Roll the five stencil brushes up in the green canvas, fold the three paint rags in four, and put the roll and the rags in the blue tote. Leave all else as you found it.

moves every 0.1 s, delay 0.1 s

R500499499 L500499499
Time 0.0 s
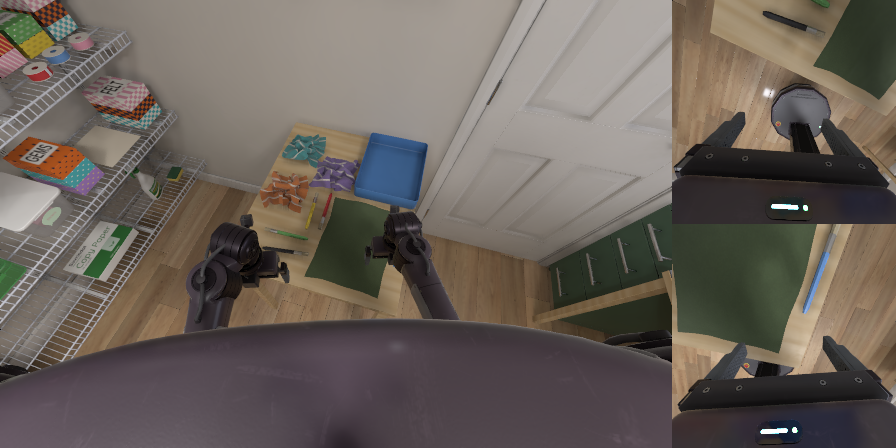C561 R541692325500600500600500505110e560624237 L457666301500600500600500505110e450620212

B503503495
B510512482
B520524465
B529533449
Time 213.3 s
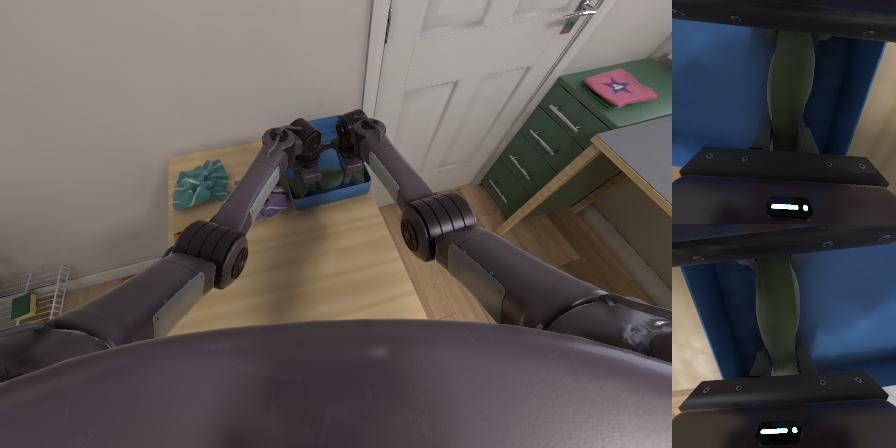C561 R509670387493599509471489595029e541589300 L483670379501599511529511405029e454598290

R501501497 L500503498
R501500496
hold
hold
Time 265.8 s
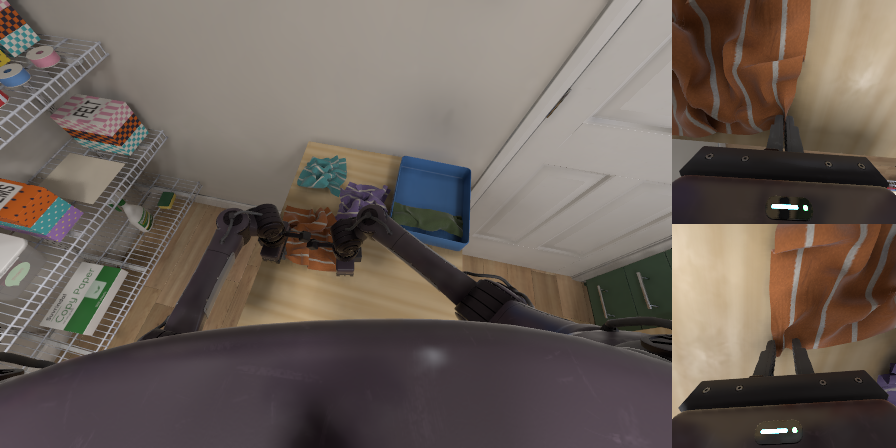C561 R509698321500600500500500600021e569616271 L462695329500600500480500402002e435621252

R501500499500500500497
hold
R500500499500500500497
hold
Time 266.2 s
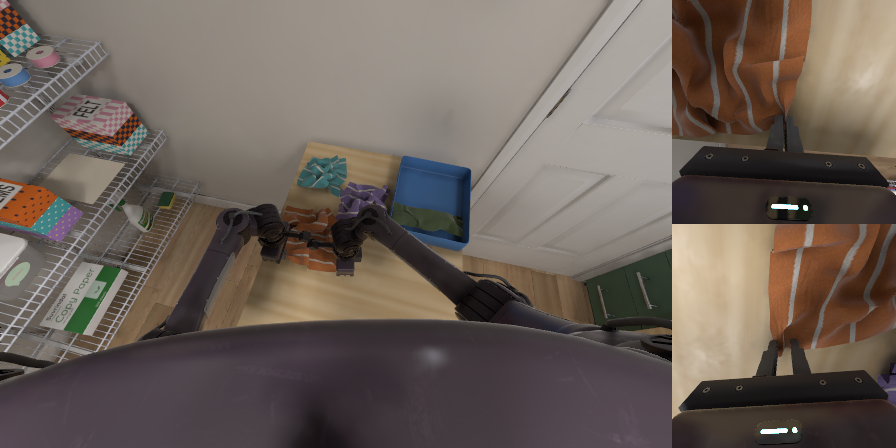C561 R509698321500600500500500600016e569616271 L462695329500600500480500402002e436621252

R500500499500500500497
hold
R500500499500500500497
hold
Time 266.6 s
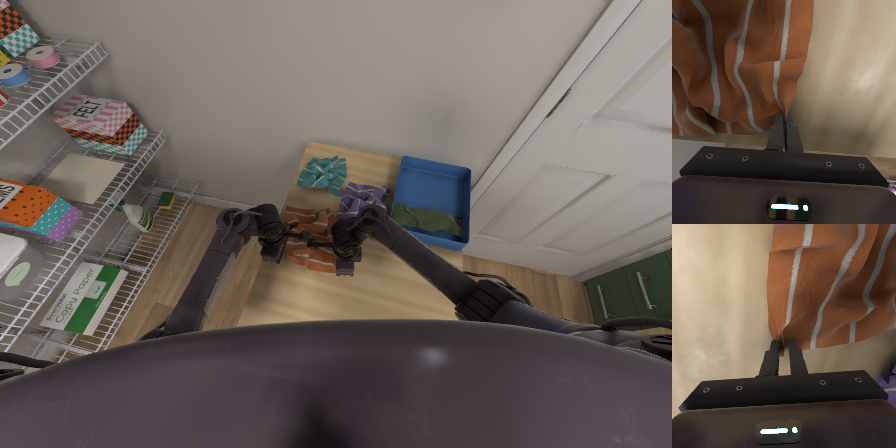C561 R509698321500600500500500600011e568616271 L462695329500600500480500402002e435621252

R501500499500500500497
hold
R500500499500500500497
hold
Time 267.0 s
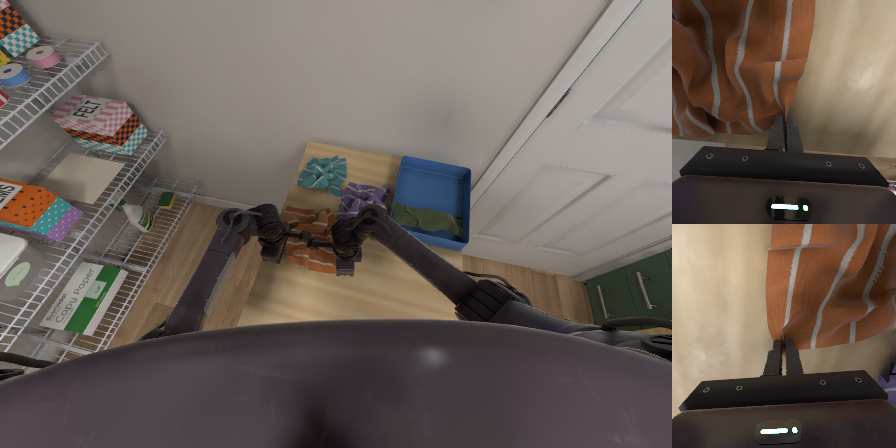C561 R509698321500600500500500600002e568616271 L462695329500600500480500402002e436621252

hold
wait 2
R500500499500500501507
hold
hold
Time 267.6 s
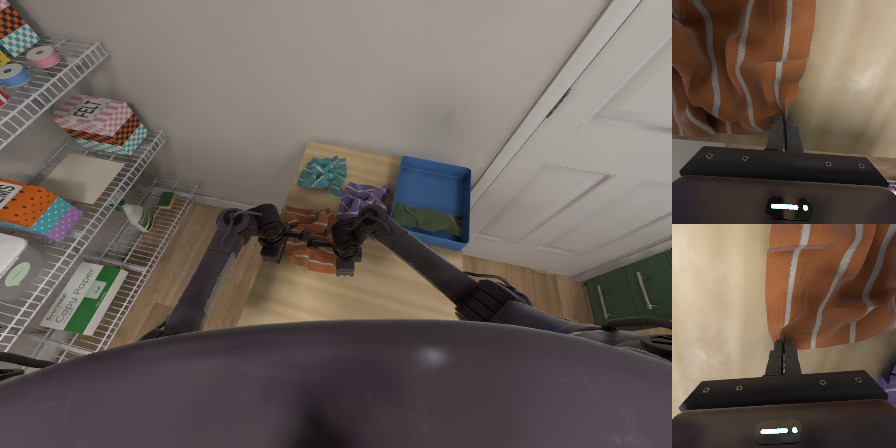C561 R509698321500600500500500600003e569616271 L462695329500600500480500402002e435621252

hold
hold
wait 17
R500500499500500500490 Le503501499
Le508503494
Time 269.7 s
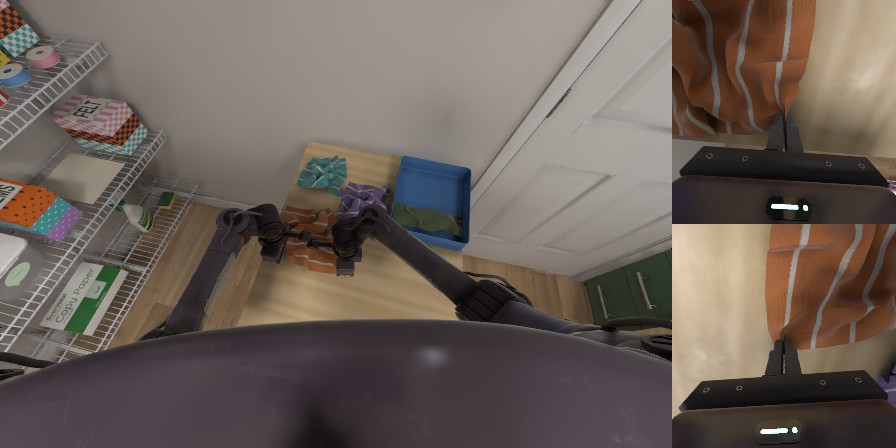C561 R509698321500600500500500600003e569616271 L462695329500600500480500402002e436621251

Le511503490
Le511503489
Le510503491
Le509502492
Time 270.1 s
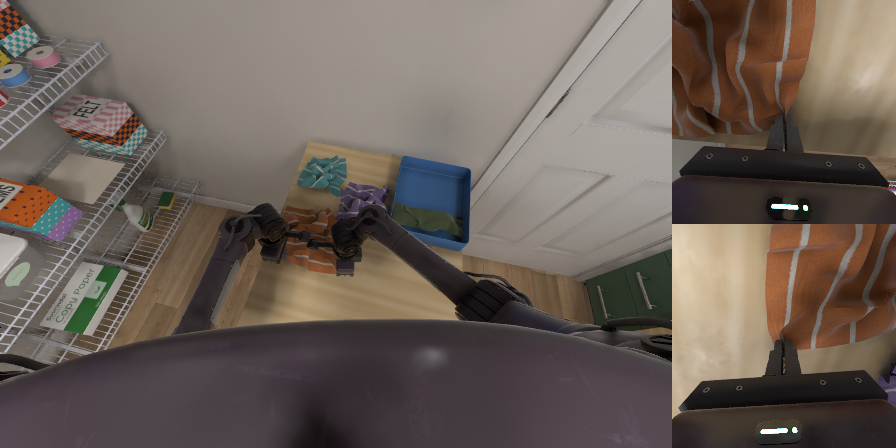C561 R509698321500600500500500600002e569616271 L462695329500600500480500402002e441622246

Le508502492
Le507501494
Re503495510
Re506489520
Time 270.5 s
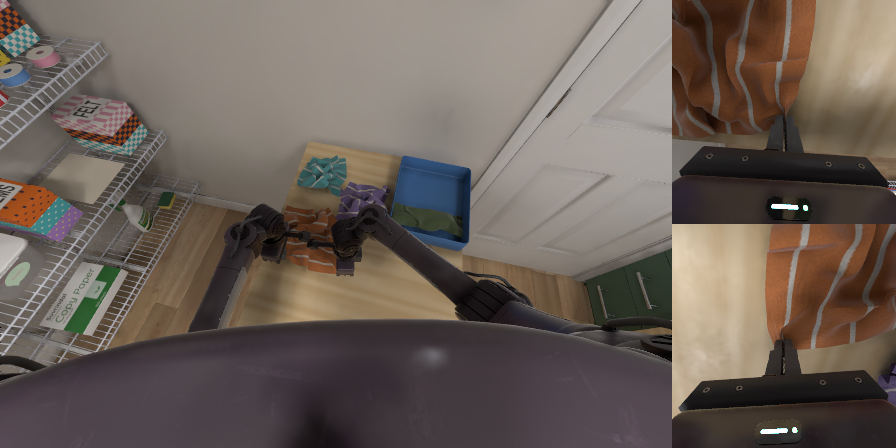C561 R509698321500600500500500600002e569615273 L462695329500600500481500402002e444623243

Re506486524
R501500500500500500500e505485524
Re504484524
Re503483523
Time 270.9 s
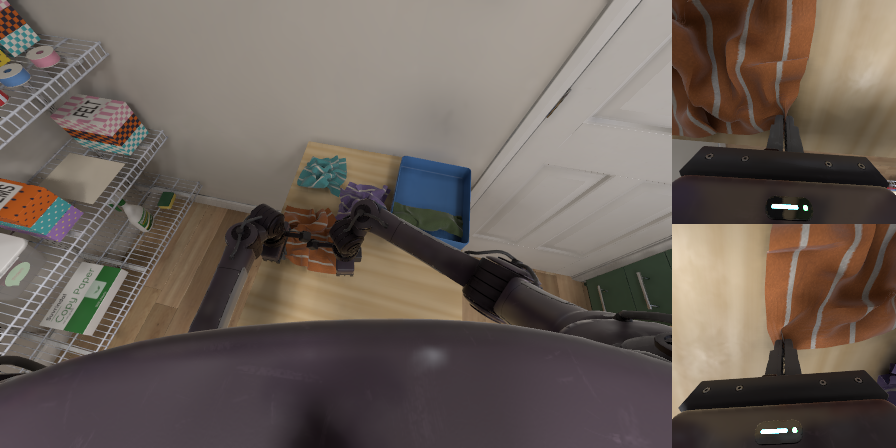C561 R509698321500600500500500600002e572609283 L462695329500600500480500402002e444623243

Re501482522
R500500499e499481522
Re498481522
Re497481521
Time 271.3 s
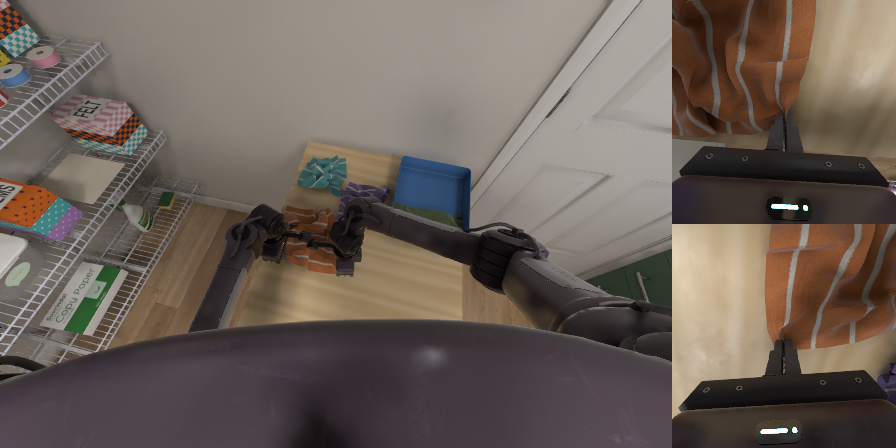C561 R509698321500600500500500600002e573601292 L462695329500600500480500402002e444623243

Re495480519
Re493479518
Re491479518
Re490480517
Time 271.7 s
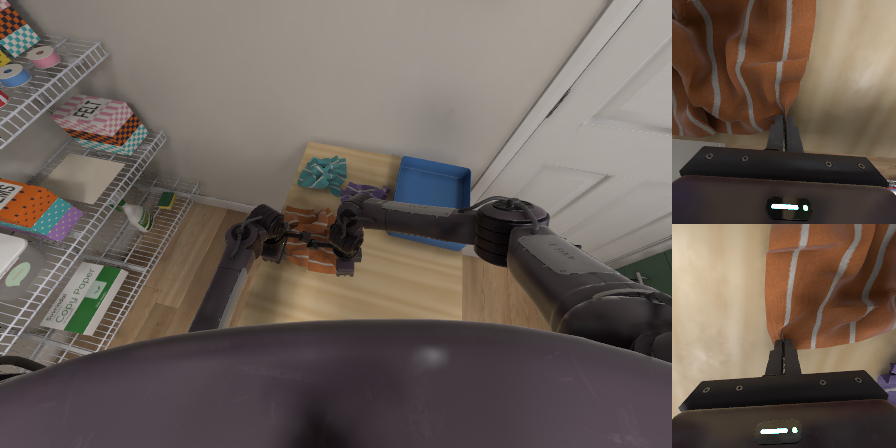C561 R509698321500600500500500600002e571592300 L462695329500600500480500402002e444623243

Re489480516
R500500498e489482513
R501498498500501500500e494489507 L500498500
R500494498500502500500 L501496500500501500500
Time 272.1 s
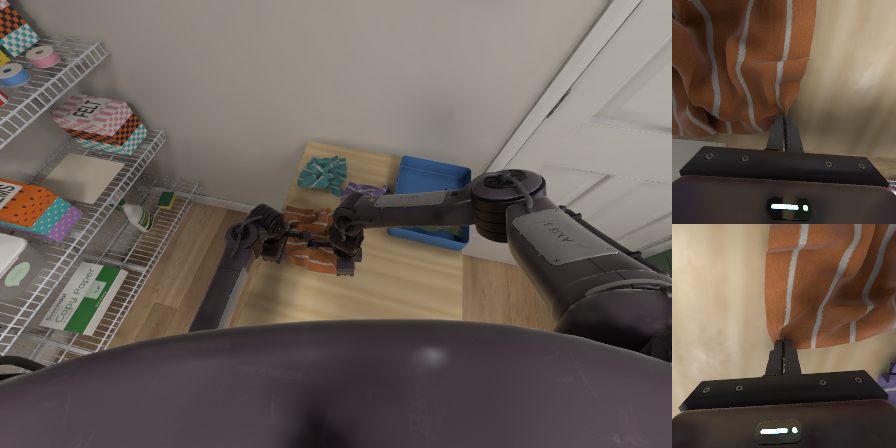C561 R509698321500600500502500600002e568585305 L462694329500600500480500402002e444623243

R500490498500503500500 L501493499
R501486498500505500500 L501490499500502500500
R501483498500506500500 L502488500
R501481498500506500500 L502487500500501501500
